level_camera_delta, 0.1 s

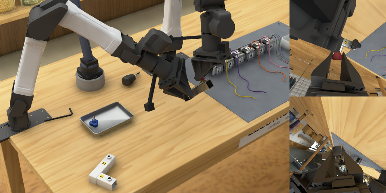R 145 888 1191, 81 58 9, -55 71 44, 25. L 182 833 1225, 11 96 -25, 54 15 83, 28. Camera 986, 1 60 80, 100 -2 0

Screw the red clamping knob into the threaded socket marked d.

R500500500500500500490 L501500500515522485515
